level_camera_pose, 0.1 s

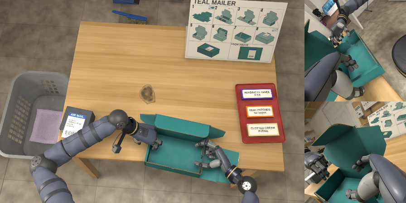R 176 1281 315, -94 32 15, 9 -20 98, 55, tips 14 12 124, 24 81 125, 6 82 125, -10 40 65, -22 39 59. L -31 1280 356, 0 100 0, -97 0 23, 49, tips 15 -14 125, 23 -79 126, 6 -79 125, -10 -41 67, -21 -39 59. Base. Camera 2124, -1 92 39, 100 1 0
R544820329406532515509480598055t500500500i500500500m500500500r500500500l500500500 L492820339500600500403500523049t500500500i500500500m500500500r500500500l500500500 B500500500

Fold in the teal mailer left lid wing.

R544821329407533515508480598055
